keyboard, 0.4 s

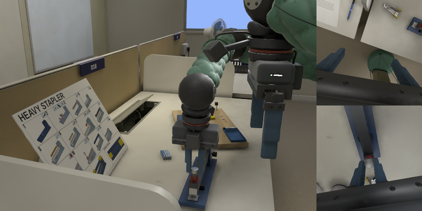R 94 393 713, 1 100 5, 96 0 -29, 20. L 165 190 455, 0 100 0, 16 0 99, 110. Camera 500, 0 30 95, 100 0 0

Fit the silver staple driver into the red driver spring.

R> f2 s2 x20
